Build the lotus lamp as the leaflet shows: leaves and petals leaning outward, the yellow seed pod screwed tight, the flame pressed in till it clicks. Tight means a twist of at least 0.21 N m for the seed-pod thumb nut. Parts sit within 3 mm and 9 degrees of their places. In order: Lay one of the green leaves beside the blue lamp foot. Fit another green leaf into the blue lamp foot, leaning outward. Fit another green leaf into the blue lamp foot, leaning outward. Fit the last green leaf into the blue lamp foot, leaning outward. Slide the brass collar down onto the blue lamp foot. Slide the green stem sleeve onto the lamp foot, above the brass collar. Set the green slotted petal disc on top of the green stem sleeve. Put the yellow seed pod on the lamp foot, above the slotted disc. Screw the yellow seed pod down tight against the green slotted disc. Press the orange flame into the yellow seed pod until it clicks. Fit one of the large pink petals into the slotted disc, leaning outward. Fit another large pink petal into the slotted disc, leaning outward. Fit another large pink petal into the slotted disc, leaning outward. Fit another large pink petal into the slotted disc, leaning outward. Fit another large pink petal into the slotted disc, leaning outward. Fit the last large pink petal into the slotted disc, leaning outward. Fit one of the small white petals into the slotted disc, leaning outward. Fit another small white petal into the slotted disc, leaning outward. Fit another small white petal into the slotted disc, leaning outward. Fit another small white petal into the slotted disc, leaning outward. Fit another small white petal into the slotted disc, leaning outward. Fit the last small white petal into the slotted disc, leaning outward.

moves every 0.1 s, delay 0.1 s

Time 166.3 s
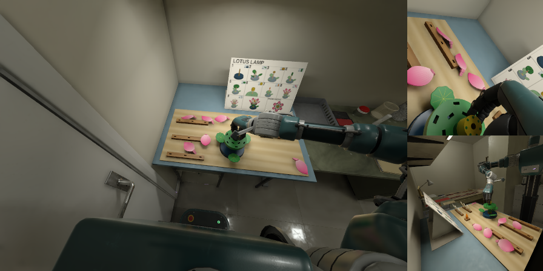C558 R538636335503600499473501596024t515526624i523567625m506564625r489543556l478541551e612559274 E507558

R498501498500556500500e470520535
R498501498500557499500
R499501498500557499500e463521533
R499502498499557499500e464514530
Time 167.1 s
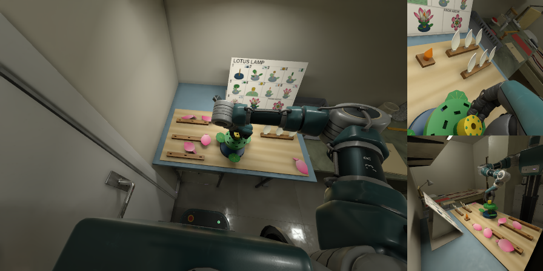C558 R538636335499600497598501520024t515526624i523566625m506563625r489543556l478541551e587568300 E507558

R498500499499520500500
hold
R499501499500501500500
hold
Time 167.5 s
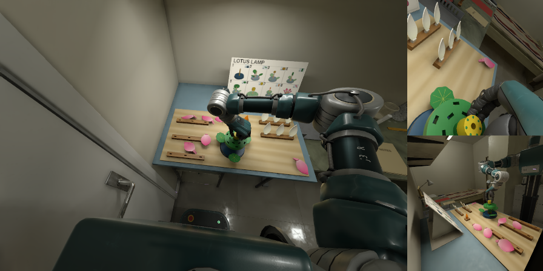C558 R538636334499600498598501482024t515526624i523566625m506563625r489543556l478541551e581563304 E507558

Rt504513497
R499501499499499500500t502506499i499496499m500497499e499496501
R499501499499497500500t500499500i500501500m500501500e500492501
R499501499500492500500e499487502
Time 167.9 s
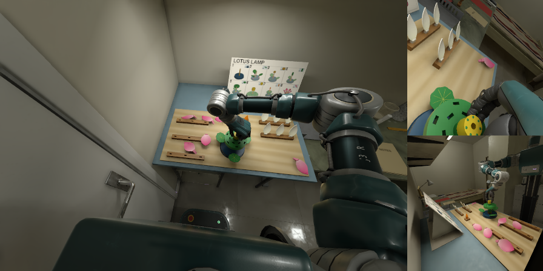C558 R538636334499600498598500482024t515526624i523567625m506564625r489543556l478541551e581562304 E507558

R499500499500486500500t500499500i500502500m500502500
R499499499499477500500t500499500i500502500m500502500
R499499499499468500500t500497500i500503500m500503500e508487496
R499499499500459500500t500495500i500504500m500508500r500499502l501498502
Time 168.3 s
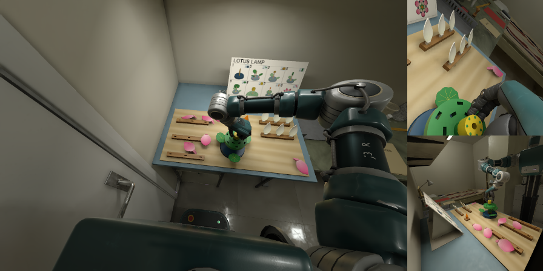C558 R538636334499600497600501503029t515524624i523569625m506566625r489543556l478541551e582557304 E507558

R499499499500452500500t500496500m500507500r500498506l501498505
R499499499500447500500t500499501r500499504l501498505
R499499500501445500500r501497504
R498499500501445500500t500501500r501498504l500500502e534486471
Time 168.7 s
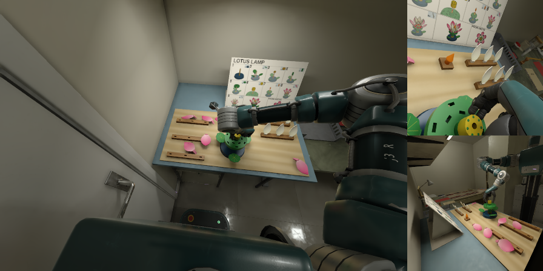C558 R539636334501600497576501566039t515519624i523573625m506573625r490541560l479539555e590551299 E507558

R498499500500446500500e537492465
R498499500500446500500r500500502l500500502e540502458
R499500499500446500500r499500502
R499499499500446501500l500500502e519483473
